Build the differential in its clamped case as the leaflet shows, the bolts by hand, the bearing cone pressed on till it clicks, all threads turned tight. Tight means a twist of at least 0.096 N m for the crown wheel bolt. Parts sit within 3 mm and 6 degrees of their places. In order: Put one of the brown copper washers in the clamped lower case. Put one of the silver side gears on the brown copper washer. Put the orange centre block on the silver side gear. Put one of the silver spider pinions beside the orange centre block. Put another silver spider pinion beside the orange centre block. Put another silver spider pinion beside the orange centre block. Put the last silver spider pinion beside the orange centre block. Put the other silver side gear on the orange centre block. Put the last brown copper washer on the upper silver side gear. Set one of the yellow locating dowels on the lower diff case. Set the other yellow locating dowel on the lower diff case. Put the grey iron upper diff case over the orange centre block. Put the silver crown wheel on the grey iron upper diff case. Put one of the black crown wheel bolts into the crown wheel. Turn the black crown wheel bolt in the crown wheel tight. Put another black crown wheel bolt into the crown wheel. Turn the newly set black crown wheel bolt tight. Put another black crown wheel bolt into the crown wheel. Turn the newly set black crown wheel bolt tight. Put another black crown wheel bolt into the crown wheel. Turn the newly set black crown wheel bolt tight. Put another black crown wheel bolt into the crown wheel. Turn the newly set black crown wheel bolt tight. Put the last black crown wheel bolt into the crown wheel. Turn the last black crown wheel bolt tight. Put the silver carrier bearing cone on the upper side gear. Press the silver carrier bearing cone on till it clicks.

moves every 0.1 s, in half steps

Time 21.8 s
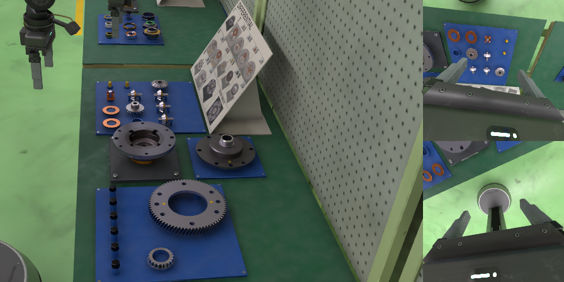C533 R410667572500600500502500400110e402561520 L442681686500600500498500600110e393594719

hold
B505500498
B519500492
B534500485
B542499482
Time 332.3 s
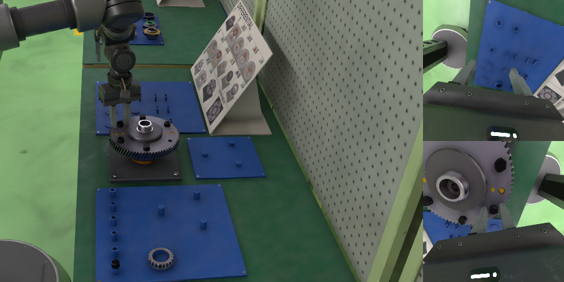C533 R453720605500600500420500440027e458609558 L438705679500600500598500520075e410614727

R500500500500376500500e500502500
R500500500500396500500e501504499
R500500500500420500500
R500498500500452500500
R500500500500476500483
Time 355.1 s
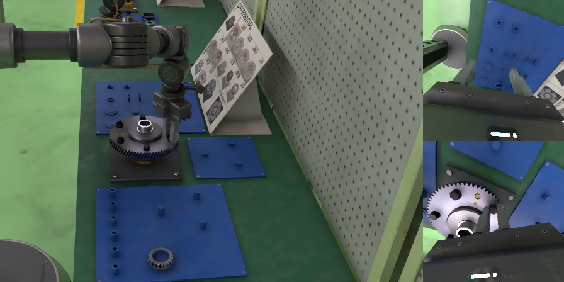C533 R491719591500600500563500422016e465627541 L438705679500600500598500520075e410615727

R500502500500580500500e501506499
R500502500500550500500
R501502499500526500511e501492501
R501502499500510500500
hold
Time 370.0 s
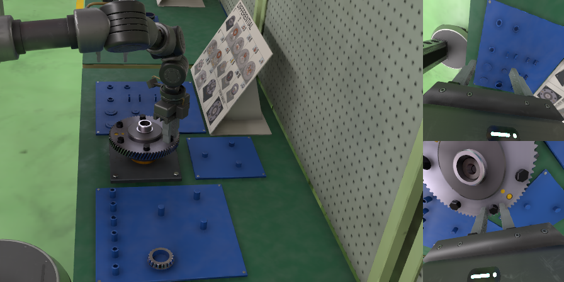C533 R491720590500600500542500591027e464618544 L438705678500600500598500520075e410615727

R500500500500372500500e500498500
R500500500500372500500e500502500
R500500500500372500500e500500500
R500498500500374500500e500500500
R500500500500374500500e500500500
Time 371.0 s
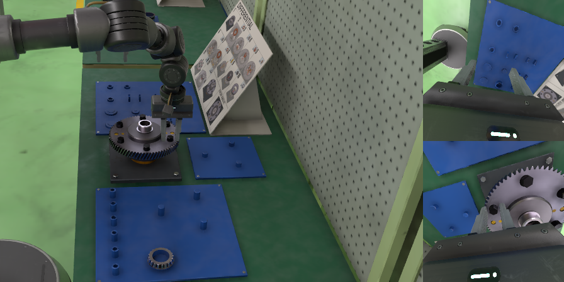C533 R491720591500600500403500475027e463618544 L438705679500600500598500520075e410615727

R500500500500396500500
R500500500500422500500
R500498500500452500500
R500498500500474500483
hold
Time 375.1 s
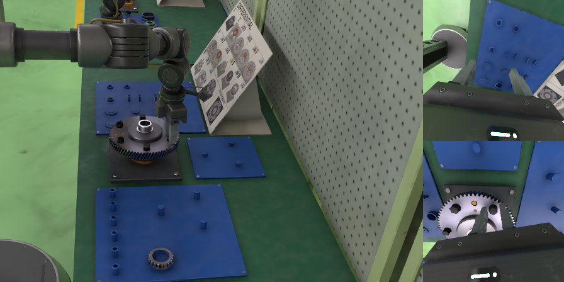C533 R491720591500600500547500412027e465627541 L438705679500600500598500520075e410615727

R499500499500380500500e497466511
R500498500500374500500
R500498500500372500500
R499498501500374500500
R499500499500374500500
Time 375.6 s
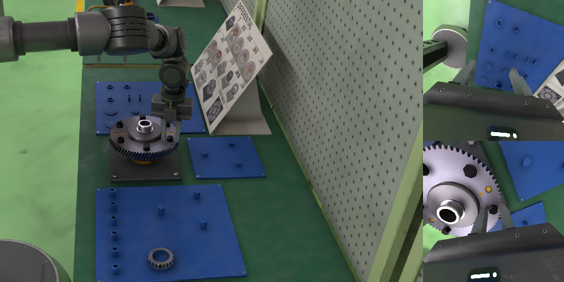C533 R491720591500600500600500501027e464620544 L438705679500600500598500520075e410615727

R499500499500372500500e497490508
R500498500500372500500e500502500
R500500500500372500500e500502500
R501500499500372500500e500498500
R499502499500374500500e500504503
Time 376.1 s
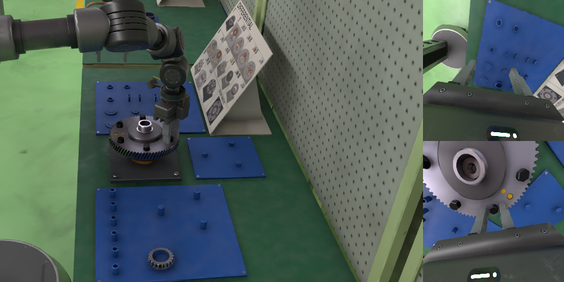C533 R491720590500600500542500591027e464618544 L438705678500600500598500520075e409615727

R499498501500372500500e500502503
R500500500500372500500e500500500
R500500500500374500500e500498500
R500500500500374500500e500498497
R500500500500372500500e500498497
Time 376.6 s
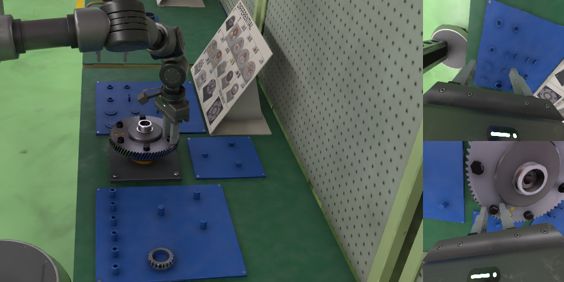C533 R491720590500600500436500577027e463618545 L438705679500600500598500520075e410615727

R500500500500372500500e500500497
R500498500500374500500e500498500
R500498500500374500500e500500500
R500500500500372500500e500500500
R499500499501378501500e500500500
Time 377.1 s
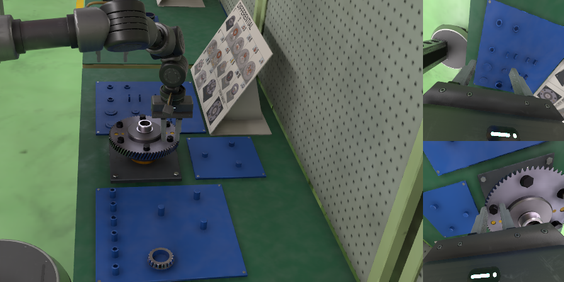C533 R491720590500600500403500475027e463618545 L438705679500600500598500520075e409615727

R500500500500396500500e500498500
R500500500500422500500
R500500500500450500500
R500498500500474500483
R500498500500490500500
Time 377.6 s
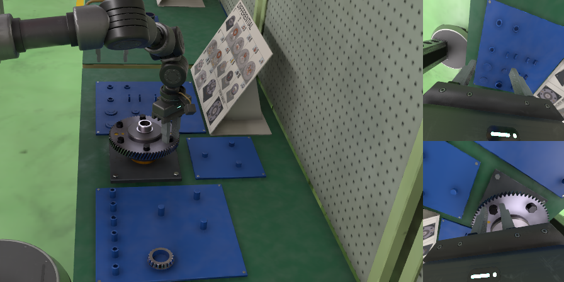C533 R491720591500600500436500423023e463617545 L438705679500600500598500520075e409615727

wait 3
R500500497500500500493
hold
hold
R500500497500546500500
R500500500500594500500
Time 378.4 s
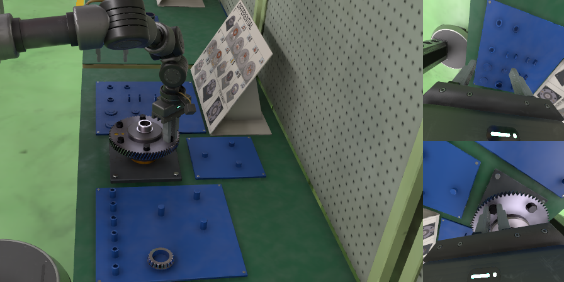C533 R491720591500600500429500430016e463617545 L438705679500600500598500520075e409615727

R500500500500616500500
R499500499500618500500
R500500497500618500500
R500500497500618500500
R499500499500618500500
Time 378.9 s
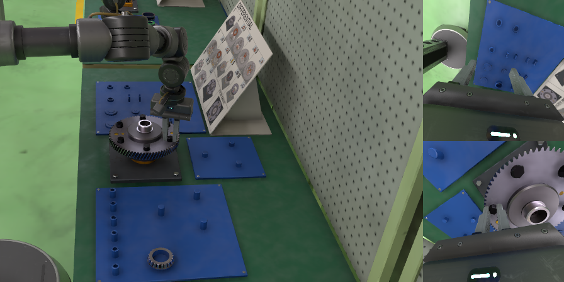C533 R491720591500600500403500525016e465625541 L438705679500600500598500520075e409615727

R499500499500616500500e503516495
R499500499500616500500
R499500499500618500500e501502499
R499500499500618500500e500498500
R499500499500616500500e501502499
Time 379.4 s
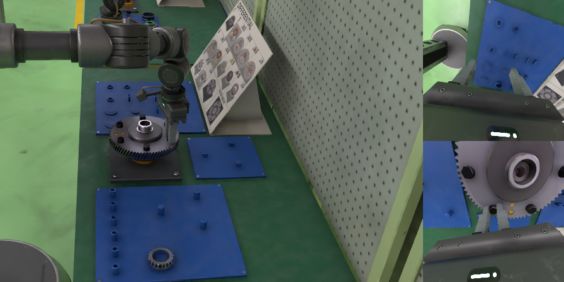C533 R491720591500600500473500596016e465628540 L438705679500600500598500520075e410615727

R499500499500616500500e501502499
R499500499500618500500e500498500
R499500499500618500500e500498500
R499500499500616500500e499494501
R499500499500618500500
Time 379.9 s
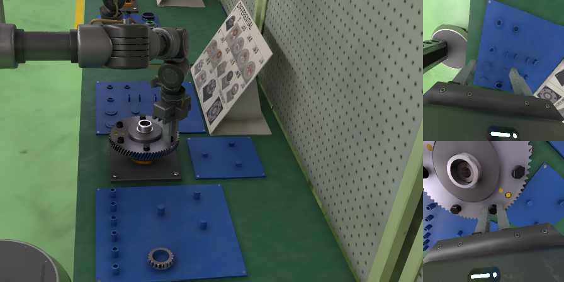C533 R491720591500600500569500572016e465628540 L438705679500600500598500520075e410615727

R499500499500616500500e499502499
R499500499500604500500e500498500
R499500499500590500500e499494501
R500500500500580500500
R500500500500574500500e499498501
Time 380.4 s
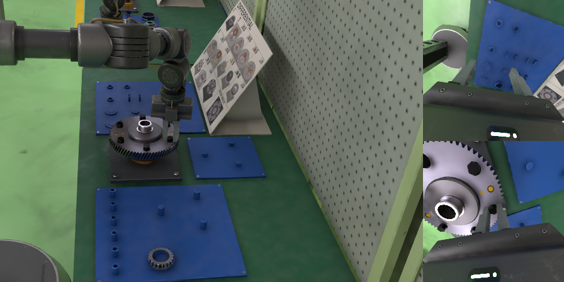C533 R491720591500600500600500493016e465628540 L438705679500600500598500520075e410614727

R500500500500560500500
R500500500500546500500e501498499
R500500500500530500500
hold
hold
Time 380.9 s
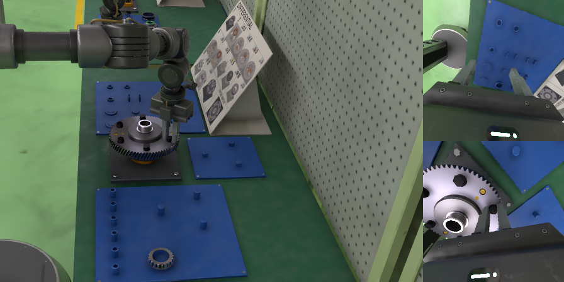C533 R491720590500600500592500461017e465628540 L438705679500600500598500520075e409615727

hold
R500500500500502500510
R500500500500502500509
hold
R500500500500502500500
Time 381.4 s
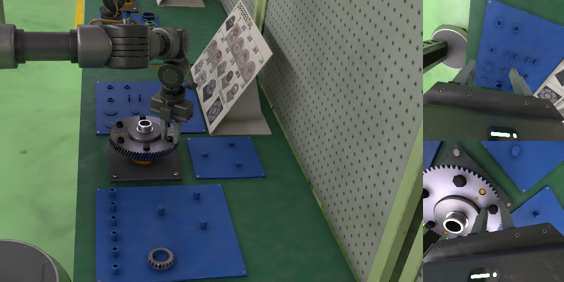C533 R491720590500600500592500460027e465628540 L438705679500600500598500520075e409615727

hold
hold
hold
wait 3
R500474500
R500448494500500500504e499452493
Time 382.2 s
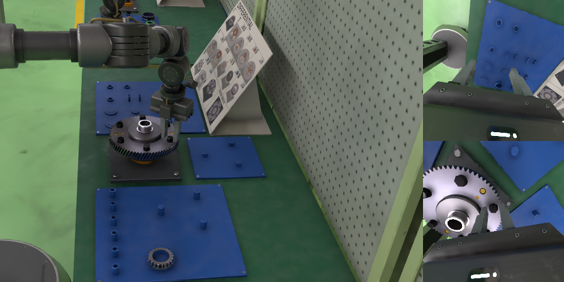C533 R491717591500600500591500460026e465627540 L438705679500600500598500520075e409615727

R500432470e500436467
R496438439500500500510e501440438
R500460404
R500484377500500500506
R500500363
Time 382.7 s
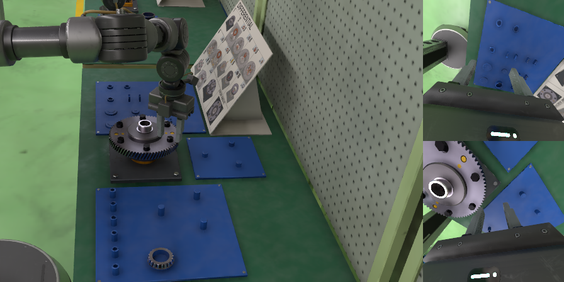C533 R491707569501600500591499460042e465615522 L438705679500600500598500520075e409615727

R500502365500500503506
R499500367e476490387
R497500365500500500506
R499500367
R500500365500500500506
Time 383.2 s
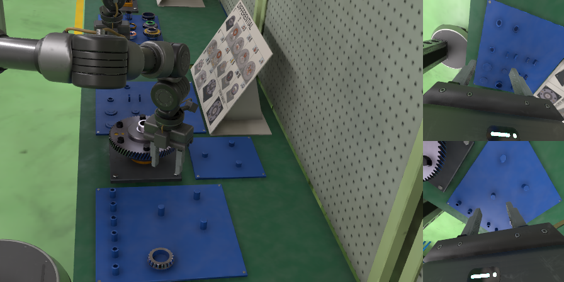C533 R491707535501600500592500460060e458614492 L438705679500600500598500520075e409615727

R500500363499500501500e457496410
R500504365499500501507e454498415
R498516372e456506427
R499536380500500500506
R500568404
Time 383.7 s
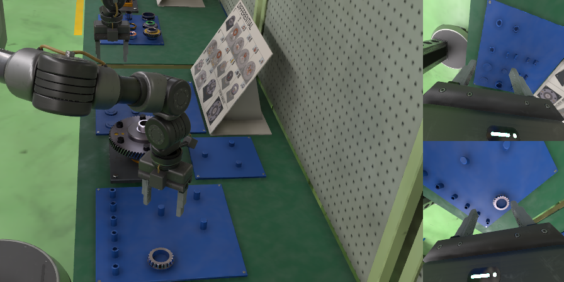C533 R491712502500600501592500460073e447616471 L438705679500600500598500520075e409616727

R500592428499500499503
R500592455
R502568472
R501534489
R497512497
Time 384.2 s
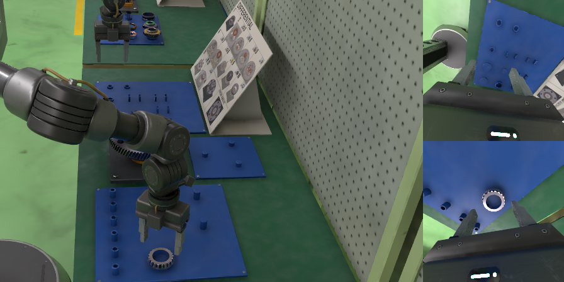C533 R491729493500600500592500460076e446627467 L438705678500600500598500520075e409615727

hold
R500500500
hold
hold
hold
hold
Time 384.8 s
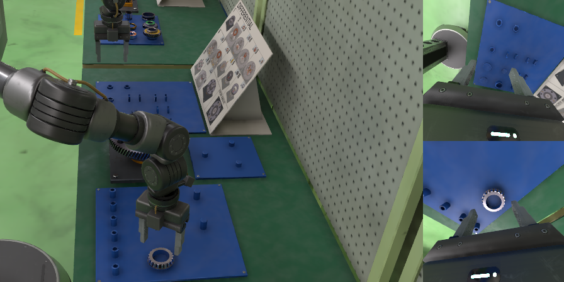C533 R491729493500600500592500460076e446627467 L438705678500600500598500520075e409615727

R501516501
R504532502e512512513
R504544502
R501540501
R497534500
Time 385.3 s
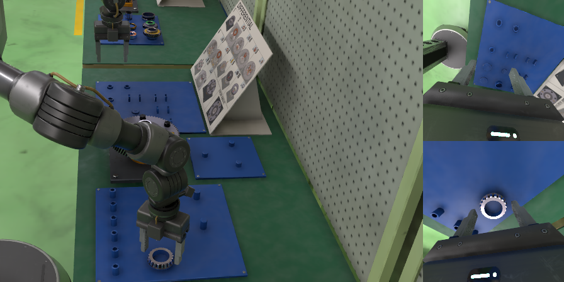C533 R491738493500600500592500460076e448631470 L438705679500600500598500520075e410615727

R500520500
R500510500
hold
hold
R500500500500500500471
hold
